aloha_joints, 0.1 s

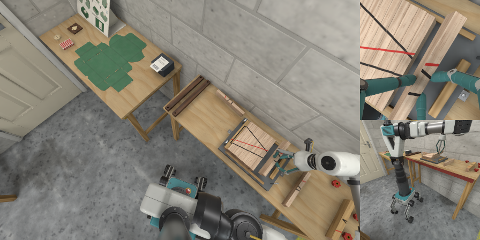R joints 94 99 -84 117 -80 84 -48, 387 -401 932, 15 19 -97, -39 -89 -23, 24, tips 0 -13 199, 18 12 199, -17 13 200. Torso joints 286. Base. Head 20 69. Camera 106 8 1785, 34 13 -93, 34 -94 -1
[1.645, 1.735, -1.458, 2.039, -1.395, 1.458, -0.846, 0.14, 0.000, -0.013, 0.199, 0.018, 0.012, 0.199, -0.017, 0.013, 0.200, 0.286, 0.000, 0.000, 0.000, 0.342, 1.197]

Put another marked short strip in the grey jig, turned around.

[1.669, 1.737, -1.538, 2.043, -1.419, 1.403, -0.865, 0.05, 0.000, 0.018, 0.186, 0.006, -0.012, 0.192, -0.004, -0.013, 0.192, 0.285, 0.000, 0.000, 0.000, 0.342, 1.197]
